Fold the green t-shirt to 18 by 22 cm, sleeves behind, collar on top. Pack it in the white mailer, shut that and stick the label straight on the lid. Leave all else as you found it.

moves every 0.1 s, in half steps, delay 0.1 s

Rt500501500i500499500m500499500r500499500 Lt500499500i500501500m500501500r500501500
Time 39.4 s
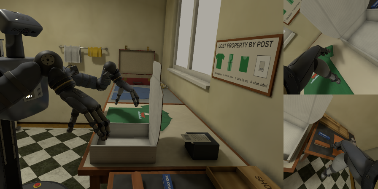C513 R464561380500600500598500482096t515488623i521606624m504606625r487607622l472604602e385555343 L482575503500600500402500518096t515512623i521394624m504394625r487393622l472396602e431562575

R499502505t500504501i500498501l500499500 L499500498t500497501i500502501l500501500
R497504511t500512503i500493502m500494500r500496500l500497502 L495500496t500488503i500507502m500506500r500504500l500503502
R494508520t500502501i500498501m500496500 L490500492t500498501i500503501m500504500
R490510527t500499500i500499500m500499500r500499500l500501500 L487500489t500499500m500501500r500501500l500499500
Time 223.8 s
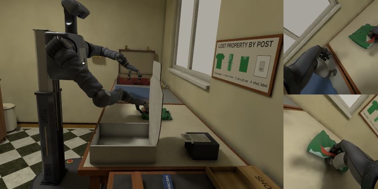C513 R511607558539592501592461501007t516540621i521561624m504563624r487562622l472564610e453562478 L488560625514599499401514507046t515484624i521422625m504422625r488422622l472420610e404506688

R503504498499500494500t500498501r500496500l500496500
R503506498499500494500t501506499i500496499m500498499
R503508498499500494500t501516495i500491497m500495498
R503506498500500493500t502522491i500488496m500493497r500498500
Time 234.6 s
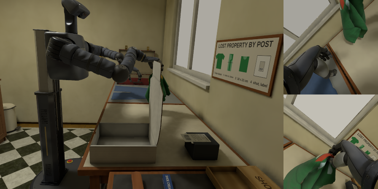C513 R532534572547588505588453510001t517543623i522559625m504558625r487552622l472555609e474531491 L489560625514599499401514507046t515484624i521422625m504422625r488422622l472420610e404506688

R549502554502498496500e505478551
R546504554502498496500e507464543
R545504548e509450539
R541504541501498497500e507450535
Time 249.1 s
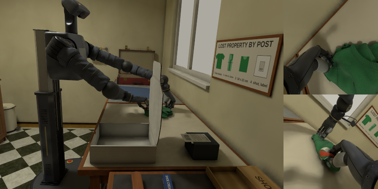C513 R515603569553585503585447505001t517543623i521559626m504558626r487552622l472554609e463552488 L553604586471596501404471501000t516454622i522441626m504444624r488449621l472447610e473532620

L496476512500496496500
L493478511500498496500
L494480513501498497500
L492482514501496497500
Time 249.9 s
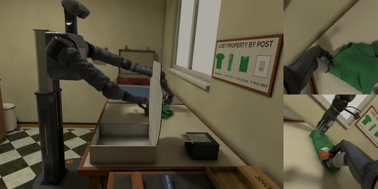C513 R515603569553585503584447505001t517543623i521559626m504558626r487552622l472554609e463552488 L550597592476597500403476496000t516454622i522441626m504444624r488449621l472447610e470529632

L486488520501496497500
L486490523
L484492524499498498500
L484492524499498498500
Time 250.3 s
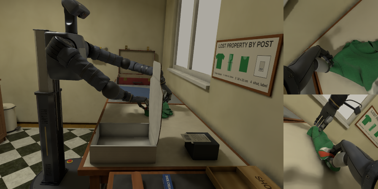C513 R515603569553585503584447505001t517543623i521559626m504558626r487552622l472554609e463552488 L548594596478597499403478494000t516454622i522441626m504444624r488449621l472447610e468528639

L486494523
L488496519
L491498512500500500500
L495500508
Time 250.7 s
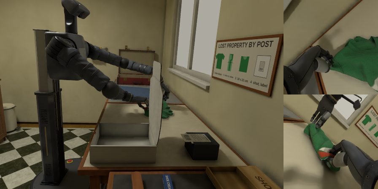C513 R515603569553585503584447505001t517543623i521559626m504558626r487552622l472554609e463552488 L545593601478598499403478493000t516454622i522441626m504444624r488449621l472447610e465528645

L499500503
hold
hold
hold
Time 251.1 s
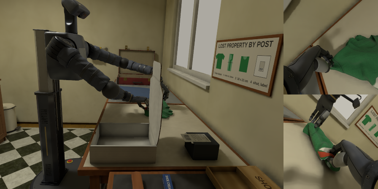C513 R515603569553585503584447505001t517543623i521559626m504558626r487552622l472554609e463552488 L544593602478598499403478493000t516454622i522441626m504444624r488449621l472447610e464528646

Rt502523489i499483494m501491496l500501500
Rt500511496i499490497m500496498r500503500l500504500
R498500501501500502500t499496500i500498499m500501499r500507500l499507500
Rt498491501i500501499m500503499r500508500l500507500
R497498499t498487502i500505500m500506500r500508500l500508500
R499498498499498503500t499490501i500505500m500504500
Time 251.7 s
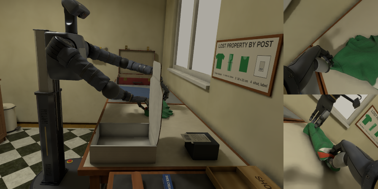C513 R515603569553585504585447505006t516538623i521559625m504559625r487559622l472560609e463552488 L544593602478598499403478493000t516454622i522441626m504444624r488449621l472447610e464528646

R499500498t500493500i500506500m500505500r500506500l500506500
Rt500497500i500503500m500503500r500504500
R498498501t500496500i500505500m500505500r500505500l500506500
R498498501t500496500m500504500r500504500
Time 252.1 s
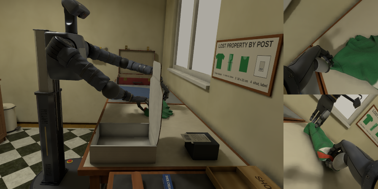C513 R514603569551586504585448506023t515528624i521566625m504566625r487566622l472568609e463552487 L544593602478598499403478493000t516454622i522441626m504444624r488449621l472447610e464528646

R498498501501500502500t500494500i500506500m500506500r500505500l500506500
Rt500496500i500503500m500503500l500503500
R499500498t500494500i500505500m500505500r500505500l500505500
R499500498498500501500t500496500
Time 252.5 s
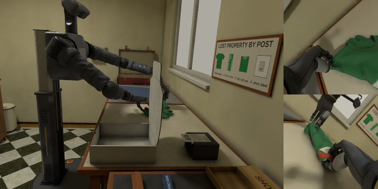C513 R514602569551586504586449506033t515523624i521571625m504571625r487571622l472574609e463552487 L544593602478598499403478493000t516454622i522441626m504444624r488449621l472447610e464528646

Rt500494500i500506500m500506500r500506500l500506500
R498496501501500502500
R497488499500500504500
R496480498499500505500
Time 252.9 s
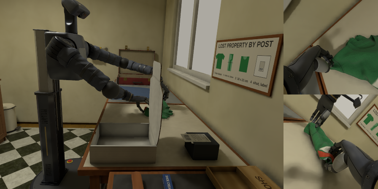C513 R514602569550587504586450506045t515517624i521577625m504577625r487577622l472580609e463552487 L544593602478598499403478493000t516454622i522441626m504444624r488449621l472447610e464528646

R496468498500500507500
R499458494500502512500l500499500e515476491
R504458491499504517500e518470491
R511462487498504520500t500501500r500499500
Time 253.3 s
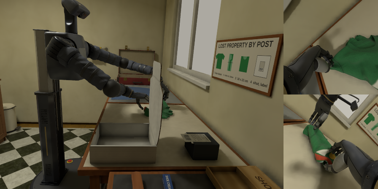C513 R513596568544590504589455506047t515516624i521578625m504578625r487578622l472580609e465549485 L544593602478598499403478493000t516454622i522441626m504444624r488449621l472447610e464528646

R524468478498506524500t501506500i500498500m500499500
R540472469499508526500t500502500m500498500r500498500l501498500
R550478463499508526500t501508499i500496500
R553482461499508526500t500499500i500498500m500498500r500498500l500498500
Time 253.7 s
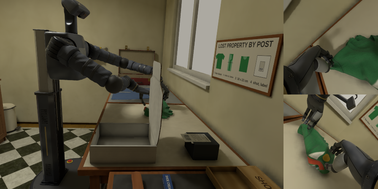C513 R518589564528596501596472502042t515519624i521576625m504577625r487577622l472579609e468543482 L544593602478598499403478493000t516454622i522441626m504444624r488449621l472447610e464528646

R553490464500508523500t500504500i500498500m500499500e514472492
R550498470501508521500t500498500i500501500m500501500l500499500 Le499494503
R550504475501508521500i500500501m500499500
R549510477502506520500i500501500m500501500r500499500l500499500
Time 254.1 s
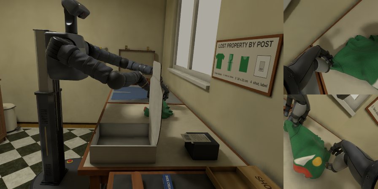C513 R530587555508600500600492495039t515521624i521574625m504576625r487575622l472577609e471536481 L544593602479598499403479493000t516454622i522441626m504444624r488449621l472447610e464527646

R549516477501506518500i500499500m500498500
R549520477500506516500m500501500r500499500l500499500
R545522482500504512500t500505500i500496500m500499500
R540522485501504509500t500500501i500499500m500498500
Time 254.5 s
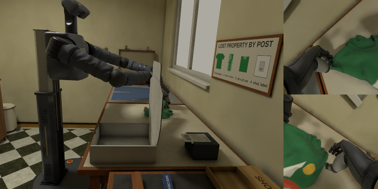C513 R539590551496600501600504491039t515520624i521574625m504575625r487575622l472576609e472535484 L544593602479598499403478493000t516454622i522441626m504444624r488449621l472447610e464527646

R529520490501504506500t500506500i500497500
R521514492500504504500t500498500i500501500
R510508497
R503502498500500500500i500502500
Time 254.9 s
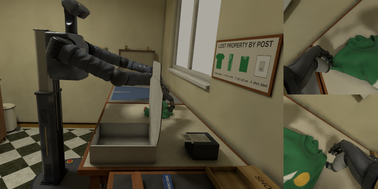C513 R545594548490599502599510488033t515524624i521571625m504573625r487574622l472576609e473535489 L544593602478598499403478493000t516454622i522441626m504444624r488449621l472447610e464527646

R500500500
hold
hold
R500504500
R501508502m500501500
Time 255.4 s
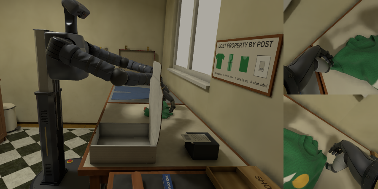C513 R546595548490599502599510488038t515520624i521573625m504573625r487574622l472576609e473535490 L544593602478598499403478493000t516454622i522441626m504444624r488449621l472447610e464527646

R500512504500498500500
R501516506t500499500i500501500l500501500
R503522505
R502524503499498498500
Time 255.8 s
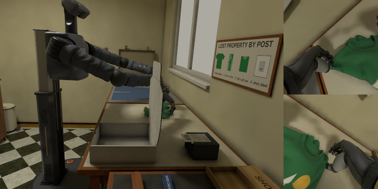C513 R546598549490599502599511489039t515520624i521574625m504574625r487574622l472576609e472536491 L544593602478598499403478493000t516454622i522441626m504444624r488449621l472447610e464527646

R501524502
R502524503500500500500
R501522502
R501518502
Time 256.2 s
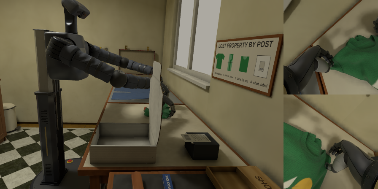C513 R547604550490599501599510490039t515520624i521574625m504574625r487574622l472577609e471539495 L544593602478598499403478493000t516454622i522441626m504444624r488449621l472447610e464527646

R500514500
R500510500
hold
hold
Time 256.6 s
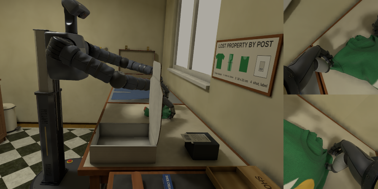C513 R547606550490599501599510490039t515520624i521574625m504574625r487574622l472577609e471539495 L544593602478598499403478493000t516454622i522441626m504444624r488449621l472447610e464527646

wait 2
R500500500
R500504500
R498506501
R497506499
hold
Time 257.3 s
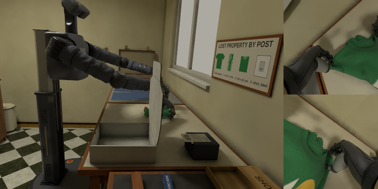C513 R547607550490600501599510490039t515520624i521574625m504574625r487574622l472577609e471540496 L544593602478598499403478493000t516454622i522441626m504444624r488449621l472447610e464527646

L500500500
hold
R497508499
hold
hold
Ri501499500
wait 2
R498506501
hold
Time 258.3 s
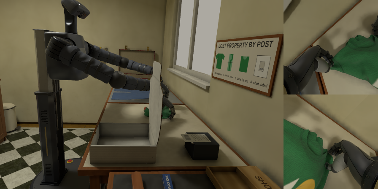C513 R547607550491600501599509489039t515519624i521574625m504574625r487574622l472577609e470540496 L544593602479598499403478493000t516454622i522441626m504444624r488449621l472447610e464527646

hold
hold
hold
R496508500499498498500
R496508500498498497500t500502500i500499500r500495500l500495500
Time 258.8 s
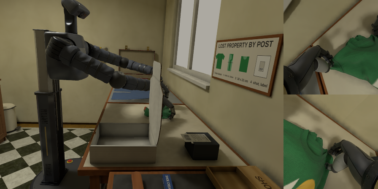C513 R547607550491600501599509489039t515519624i521573625m504574625r487574622l472577609e470540496 L544593602479598499403478493000t516454622i522441626m504444624r488449621l472447610e464527646

R496508500t500507499i500497500m500499500l500494500
R494508501500500500500t501513498i499494499m500497499
R493508500t501521495i499489498m500494499r500498500
R493508500t502524492i499486496m500492498r500498500l500498500
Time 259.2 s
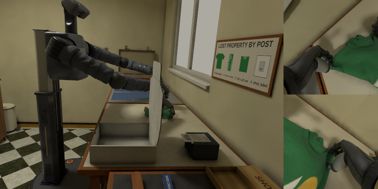C513 R546607550493600501599507490028t516528623i521570625m504572624r487570622l472571609e470540495 L544593602479598499403478493000t516454622i522441626m504444624r488449621l472447610e464527646

R492506498498500504500t502519493i500488497m500493498r500496500l500497500
R492504498499500505500t501512496i500491498m500494499r500495500l500496500
R493504500500500504500i500492499m500495500l500496500
R493506500500500504500t501509497i500490498m500495500r500496500l500496500
